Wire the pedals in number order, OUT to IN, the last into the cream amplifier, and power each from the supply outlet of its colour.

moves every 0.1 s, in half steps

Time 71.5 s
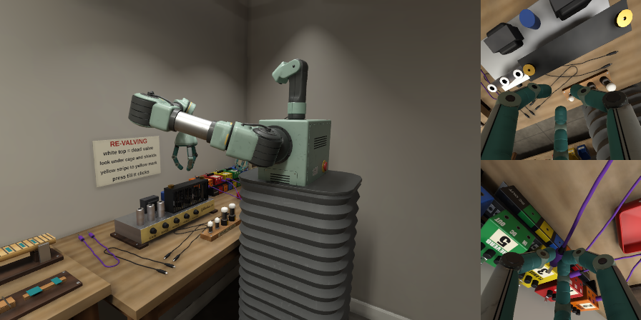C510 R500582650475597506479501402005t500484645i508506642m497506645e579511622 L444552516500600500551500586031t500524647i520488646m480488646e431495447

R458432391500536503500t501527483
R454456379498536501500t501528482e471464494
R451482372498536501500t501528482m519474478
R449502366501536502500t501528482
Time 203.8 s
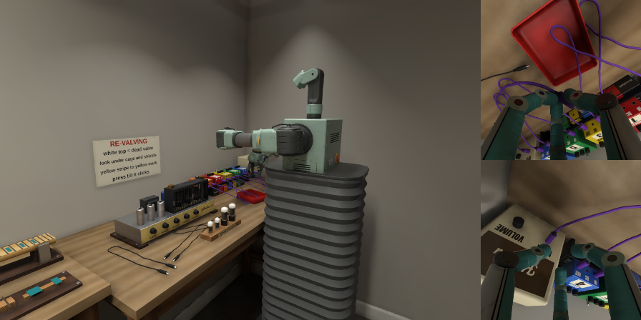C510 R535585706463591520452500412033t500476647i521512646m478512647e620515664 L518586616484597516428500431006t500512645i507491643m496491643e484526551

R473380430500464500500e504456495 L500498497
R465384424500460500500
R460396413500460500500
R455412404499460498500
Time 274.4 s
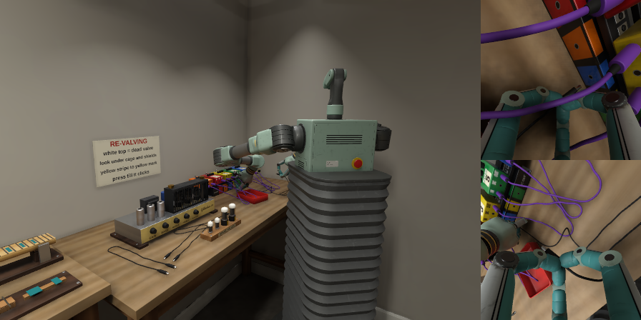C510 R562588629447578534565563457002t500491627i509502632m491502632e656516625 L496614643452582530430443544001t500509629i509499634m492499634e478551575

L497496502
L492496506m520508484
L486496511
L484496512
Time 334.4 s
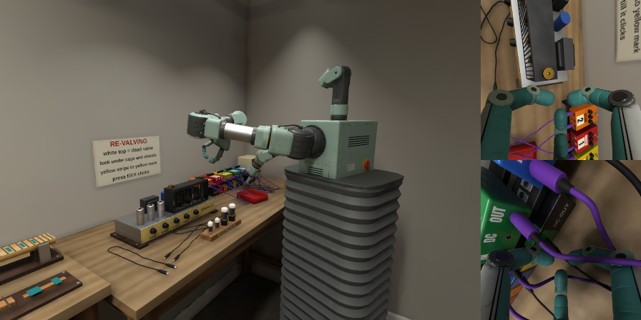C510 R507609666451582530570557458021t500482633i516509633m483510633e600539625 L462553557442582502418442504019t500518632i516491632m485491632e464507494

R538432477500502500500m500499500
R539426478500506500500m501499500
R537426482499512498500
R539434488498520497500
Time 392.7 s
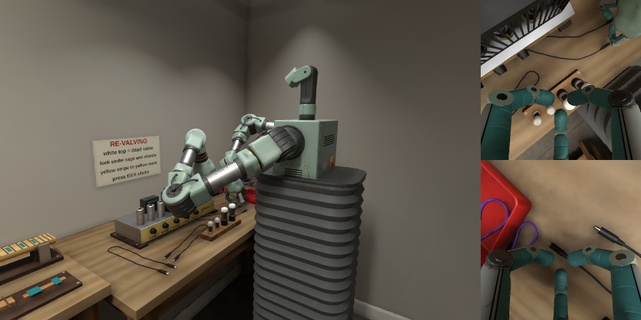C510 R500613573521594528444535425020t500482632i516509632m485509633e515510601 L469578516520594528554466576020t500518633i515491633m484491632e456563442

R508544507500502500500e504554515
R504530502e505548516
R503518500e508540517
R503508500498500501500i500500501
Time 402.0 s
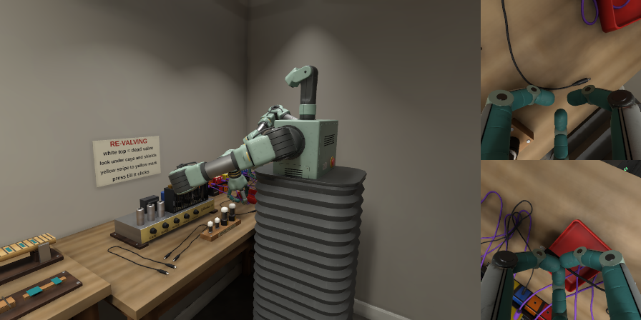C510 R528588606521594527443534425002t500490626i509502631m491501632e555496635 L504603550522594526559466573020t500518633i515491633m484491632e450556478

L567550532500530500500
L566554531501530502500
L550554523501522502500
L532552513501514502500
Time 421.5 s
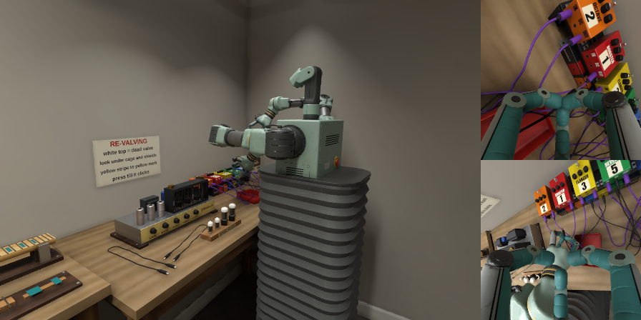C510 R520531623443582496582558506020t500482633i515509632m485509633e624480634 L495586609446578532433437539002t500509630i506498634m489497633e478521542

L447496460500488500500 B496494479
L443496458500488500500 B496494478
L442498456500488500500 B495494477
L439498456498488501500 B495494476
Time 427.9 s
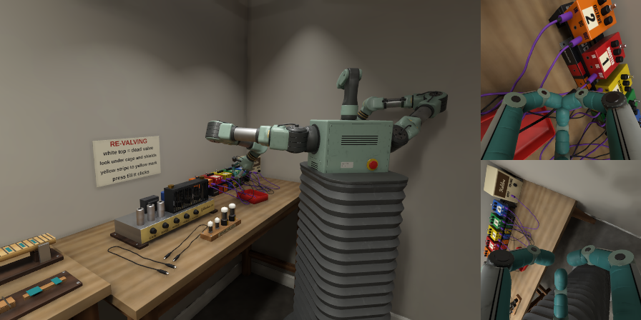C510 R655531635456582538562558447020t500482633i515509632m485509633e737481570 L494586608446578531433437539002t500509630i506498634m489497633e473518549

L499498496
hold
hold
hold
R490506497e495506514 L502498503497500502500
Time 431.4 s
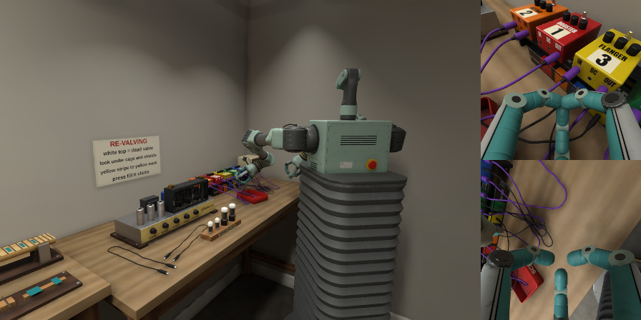C510 R576588631457582537563557447020t500482633i515509632m485509633e662507620 L494599643416552486457452577001t500509631i506498634m489496633e517531598

hold
hold
hold
L497496500
L492494503
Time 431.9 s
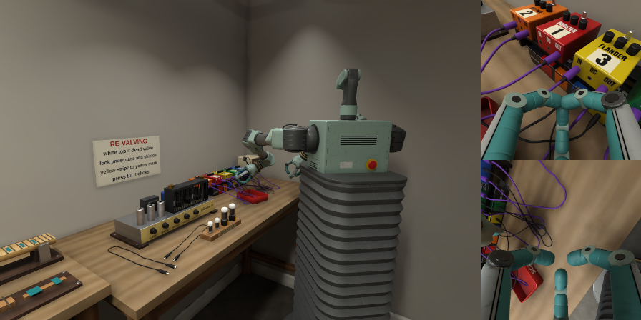C510 R576588630457582537563557447020t500482633i515509632m485509633e663507620 L494599643416552486457452577001t500509631i506498634m489496633e517531598

L488496507
L484496509
L484496509502502499500
L486496508
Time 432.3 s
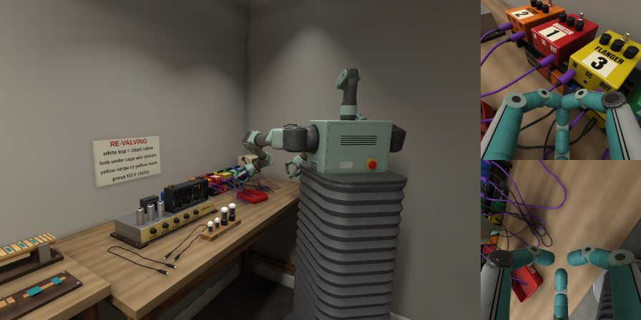C510 R576588631457582537563557447020t500482633i515509632m485509633e663507620 L491599645416552486457452577001t500509631i506498634m489496633e517532598

hold
L496496501501500502500
hold
hold
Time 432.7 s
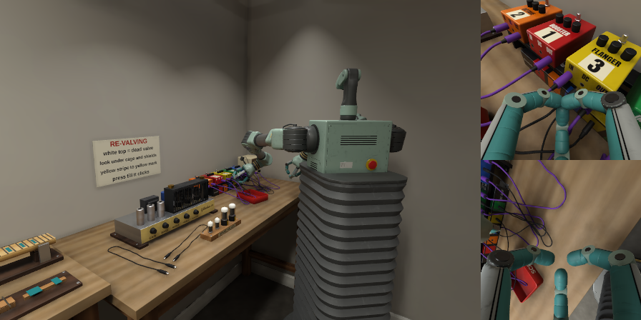C510 R576588631457582537563557447020t500482633i515509632m485509633e663507620 L490599646416552486458452577001t500509631i506498634m489496633e516532597

hold
L496494501
L490494503
L486494505t500494496i485508487m515506489
L486496505t500492495i483509485m516507487
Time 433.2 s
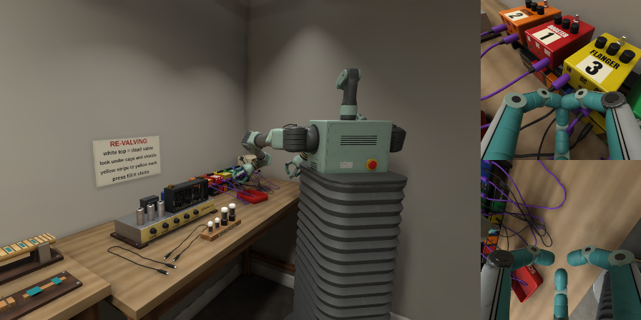C510 R576588631457582537563557447020t500482633i515509632m485509633e663507620 L489599647416552486458452577001t500509631i506498634m489496633e516533597

Lt500491494i482509484m518508486
L494494502i481510483m518508485
hold
Lt500491494m519509485
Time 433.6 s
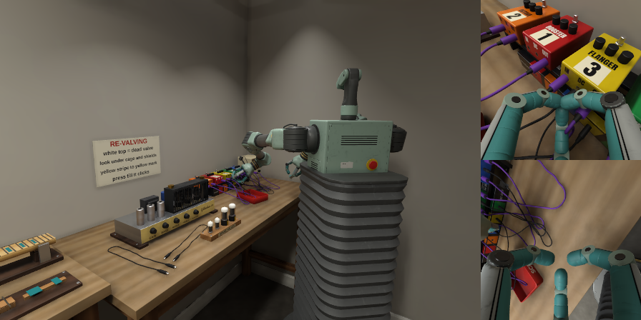C510 R576588630457582537562557447020t500482633i515509632m485509633e663507620 L488599647416552486458452577001t500508631i506497634m489496634e516533597

hold
hold
L498492504t500488491i477513477m523511480
L499488508t500487490i476514475m524512478
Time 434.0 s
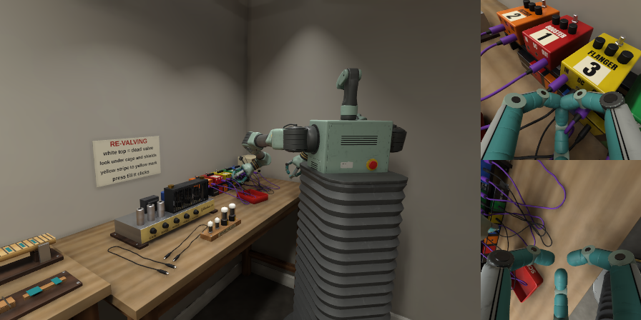C510 R576588630457582537563557447020t500482633i515509632m485509633e663507620 L488599647416552486458452577001t500507631i506497635m489495634e517533597

L496488511
L488488511
L480488513i476515475
L471488514
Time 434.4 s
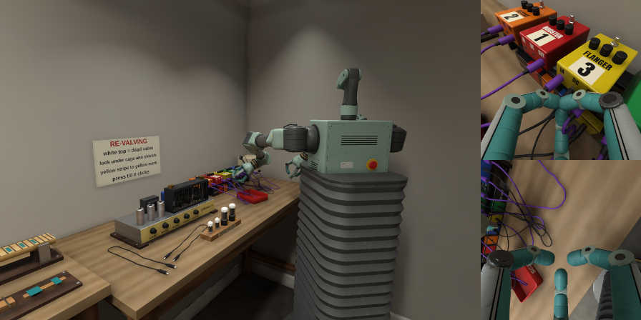C510 R576588630457582537562557447020t500482633i515509632m485509633e663507620 L488598649416552486457452577001t500506630i505495635m489495634e518534598

L471488512
R497498500 L472490509m525513477
hold
Li475518475
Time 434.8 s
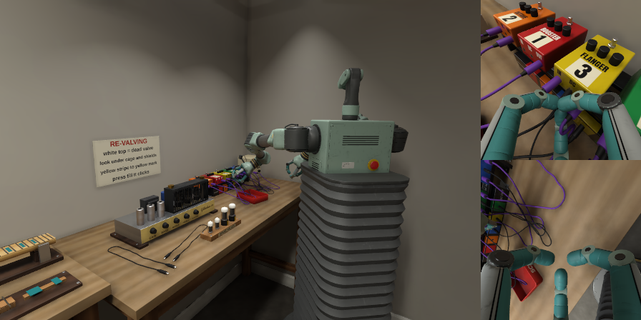C510 R577588630457582537562557447020t500482633i515509632m485509633e663507620 L488597650416553486457453577001t500504630i505493634m489494634e519534598

Li475518475
hold
hold
hold
hold
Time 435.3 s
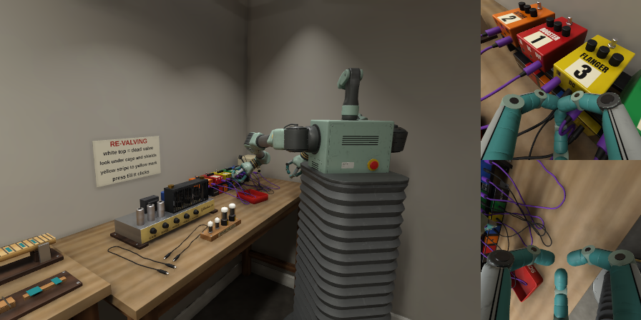C510 R577588630457582537562557447020t500482633i515509632m485509633e663507620 L487598650416553486457453577001t500504630i506493634m489494634e518534598

hold
hold
hold
L475492504
L474494502
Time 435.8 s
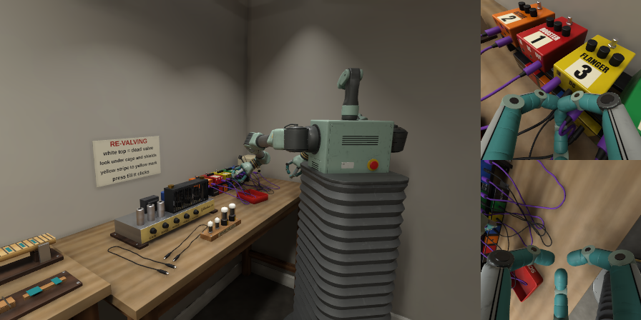C510 R577588630457582537562557447020t500482633i515509632m485509633e663507620 L487598650416553486457453577001t500504630i506493634m489494634e518534598

L473494500502498503500
hold
hold
hold
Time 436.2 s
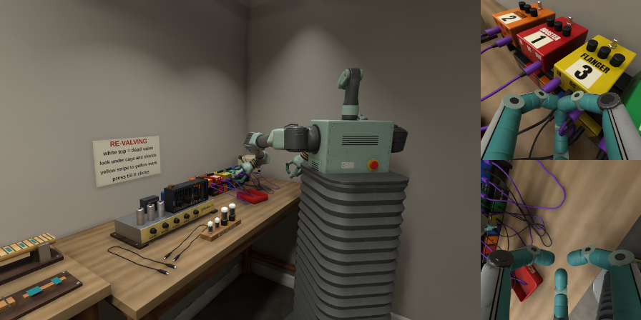C510 R577588630457582537562557447020t500482633i515509632m485509633e663507620 L487598650416553486457452577001t500504630i506493634m489494634e518534598

L483494500
L490494497
L499494496t500490491
L505496494
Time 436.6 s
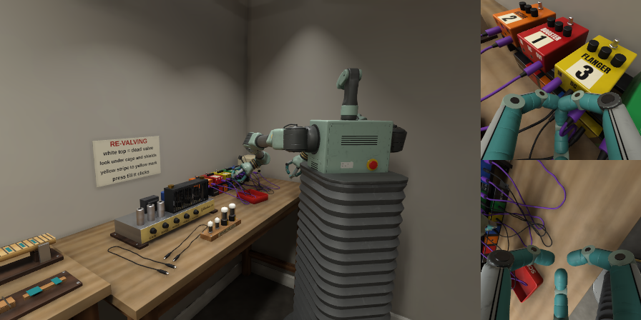C510 R576588631457582537563557447020t500482633i515509632m485509633e663507620 L487598649416552486457452577000t500505630i505494635m489495634e518534598

L508494491
L508494491
L508494491i475516474
hold
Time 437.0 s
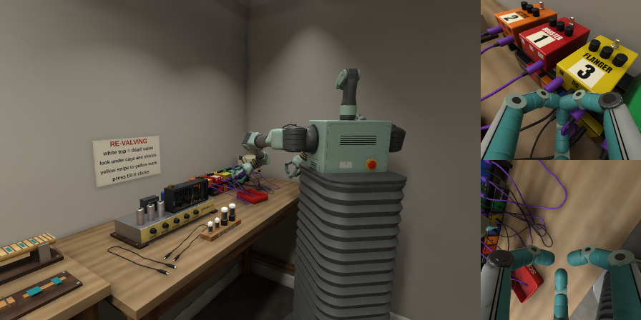C510 R576588631457582537563557447020t500482633i515509632m485509633e663507620 L487598649416552486457451576000t500506631i505496635m489497635e517533598

Lt500487490
hold
Lt500487489m526511475
hold
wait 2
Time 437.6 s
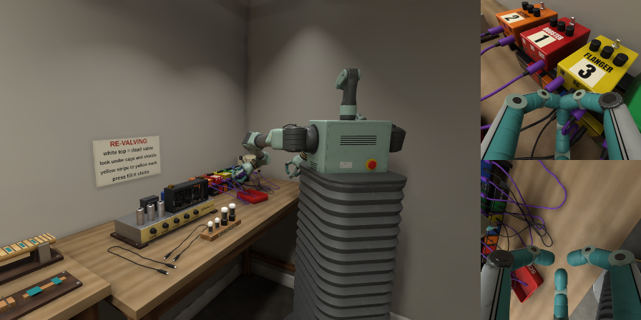C510 R576588631457582537563557447020t500482633i515509632m485509633e663507620 L488598649416552486457451576000t500507631i504496635m489497635e517533598

hold
hold
hold
hold
hold
Lm526511475
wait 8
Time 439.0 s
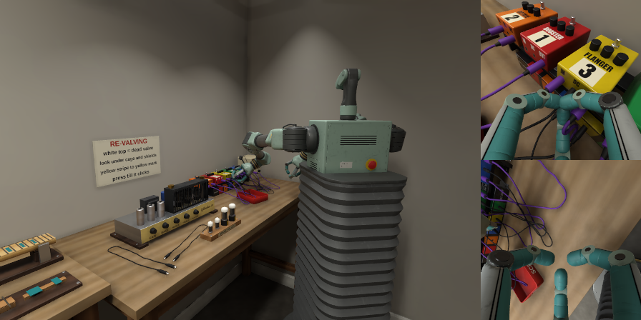C510 R576588631457582537563557447020t500482633i515509632m485509633e663507620 L488598649416552486457452576000t500507631i504496635m488498635e517533598

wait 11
Lt500487489m526511475
L505496496t500493493i484511482m519507483
Lt500502499i499502493m507500493
L508496494t500509501i509496497m498496497
R501496494500496500500 L512494493i510495498m497495498
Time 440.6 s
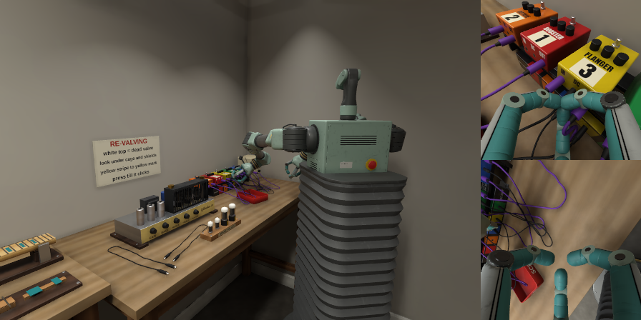C510 R576588631457582537563557447020t500482633i515509632m485509633e663507620 L488598649416552486457451576003t500509630i507497632m489497633e517533598

R500494490499492498500 L516494491t500504502i507495500m499495499
R498490484498484497500 L514494489t500505501i506496501m495494500
R496488478495476494500 L512492489m497497500
R493486470493466490500 L513484488t500503500i502499500
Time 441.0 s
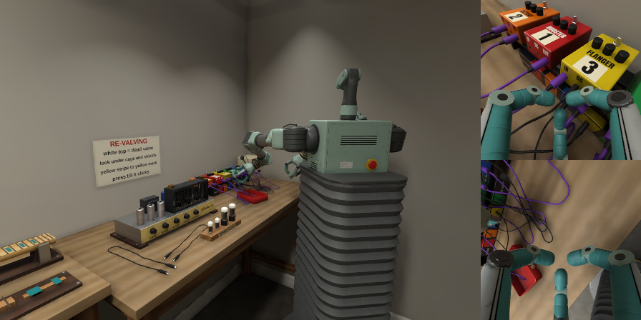C510 R576587629456583533567555451020t500482633i515509632m485509633e663505619 L490598648416552486458451576019t500517633i515491632m485490632e517533598

R492484466492460489500 L518476484m499501500
R490482463493456488500 L526464481
R488480461493456488500 L532452476
R488480461495456486500 L537440472500498497500
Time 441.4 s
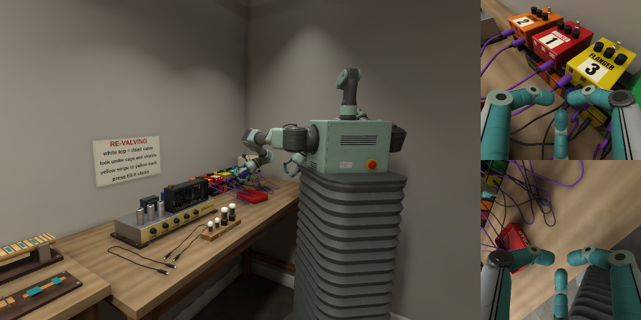C510 R574585623456588519581548466020t500482633i515509632m485509633e661499618 L494594645416552486458451576020t500518632i516491632m484491632e516528598

R490480460495456486500 L539434468502494493500
R490480460496454485500 L540434463506488488500
R487480460496454485500 L540436457510482483500
R490482463498458487500 L543440450513478478500
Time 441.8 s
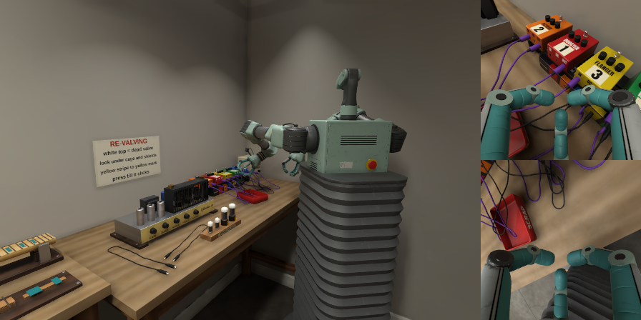C510 R572583617460591506590540486020t500482633i515509632m485509633e657495616 L500584640419557484451452573020t500518632i516491632m484491632e514516597

R490484467499464488500 L545444446518472474500
R495488474498472491500 L542448443521470472500
R496490481500480493500 L544448442523468470500
L543450440526468471500
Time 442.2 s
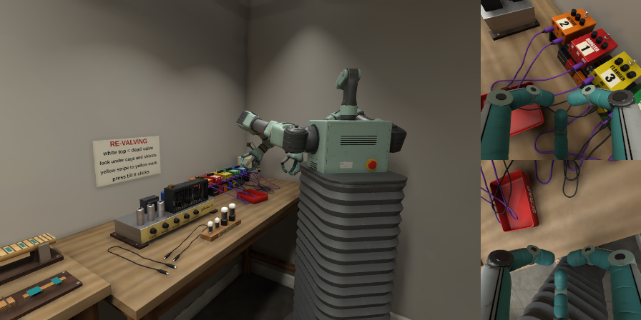C510 R570581612465594499594535502020t500482633i515509632m485509633e654495616 L507576631432570480434453558020t500518632i516491632m484491632e509504592

L544450442527468472500
L543450440528468474500
L544448442529468476500
L544448442530468477500
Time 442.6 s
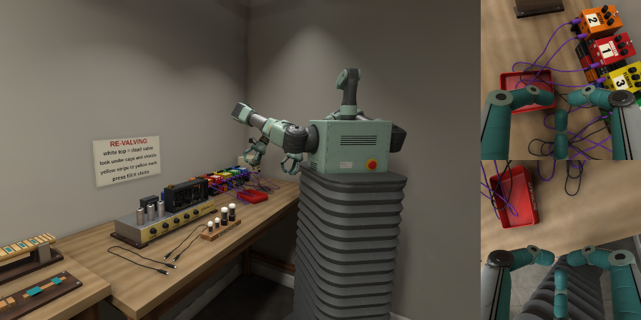C510 R570581611466594498594534504020t500482633i515509632m485509633e654495616 L514568622447583481418456538020t500518632i516491632m484491632e502494583

R503498498 L544450439532468479500
L544452439533468480500
L543452440532468483500
L539456446530470487500
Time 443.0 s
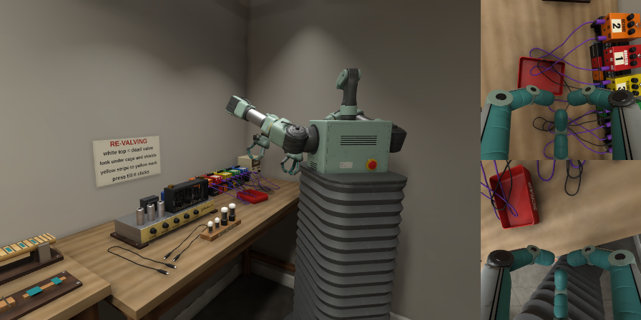C510 R570581611466594498594534504020t500482633i515509632m485509633e654495616 L521561613460591490409461514020t500518632i516491632m484491632e496486573

L534460452527474490500
L527470462521480492500
L520478473515486494500
L514486485
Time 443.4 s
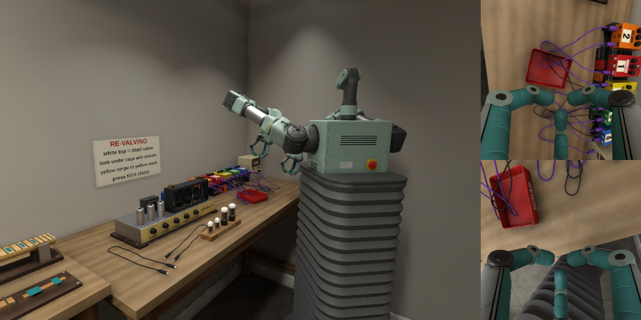C510 R570581611466594498594534504020t500482633i515509632m485509633e654495616 L526556607465594498406465497020t500518632i516491632m484491632e493482567

L508492491
hold
hold
hold
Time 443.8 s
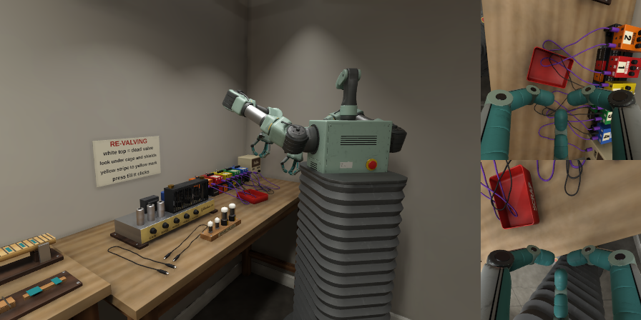C510 R570581612466594498594534504020t500482633i515509632m485509633e654496616 L527555606466594498406466496020t500518632i516491632m484491632e493481566

B500501502
B500504507
B499508516
B499512525
